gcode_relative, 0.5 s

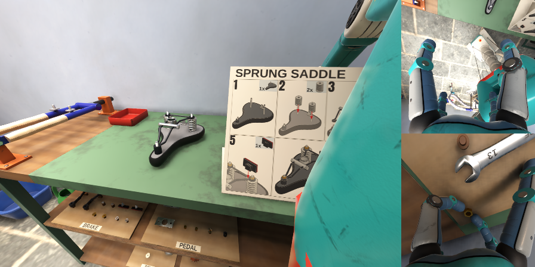R 144 -837 12, 0 -1 -100, 75 -66 0, 19, tips 0 -16 111, 96 0 109, 0 16 111, -96 0 109. L 419 -9 525, 0 0 -100, 0 -100 0, 126, tips 0 73 123, 73 0 123, 0 -73 123, -73 0 123. Base. Head -49 29. Camera 136 -68 277, 58 -66 -48, -75 -66 0

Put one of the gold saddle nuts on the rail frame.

T1 G91 G1 X0.0 Y0.0 Z0.0 A0.0 B0.0 C0.0 S0.0
T1 M100 (thumb) 0.0 4.4 -1.2
T1 M100 (middle) 0.0 -4.9 -0.8
